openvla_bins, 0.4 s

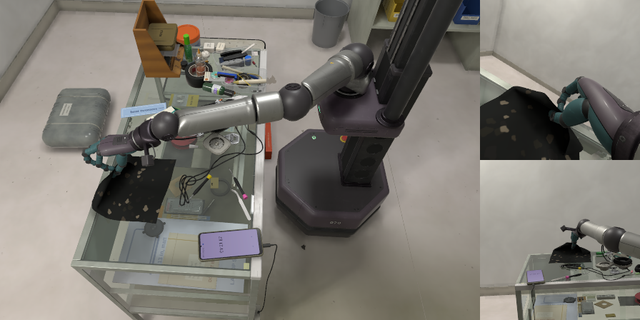R -382 30 1003, -41 65 64, -91 -24 -35, 16, tips 22 28 125, 19 34 100, 5 84 111, -13 107 122, -32 96 106. Camera 1631, 0 -58 -81

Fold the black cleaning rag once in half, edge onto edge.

130 128 124 136 120 119 33 128 128 128 128 128 128 128 128 128 128 128 128 128 128 128
